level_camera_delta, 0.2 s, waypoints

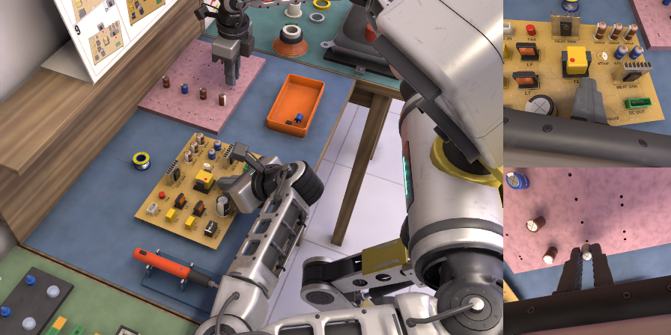R -22 724 881, 0 100 0, 39 0 92, 14. L -30 746 587, -61 63 49, 63 0 78, 0. Base. Camera 1535, 2 76 64, 100 -3 0

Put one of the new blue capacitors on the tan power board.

R498474490500508500486 L500507499498500498500 B500500500
